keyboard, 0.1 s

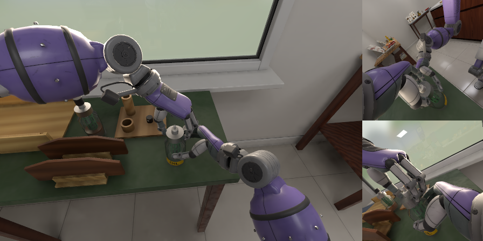R -12 410 292, -89 45 4, 4 -1 100, 53, tips 15 12 124, 21 79 125, 4 80 126, -12 78 122. L -16 353 292, 0 100 0, -99 0 13, 38, tips 15 -19 124, 24 -73 125, 5 -72 125, -10 -43 56. Base. Camera 482, 0 73 69, 100 0 0

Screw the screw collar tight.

R> x15 L> e10 x15
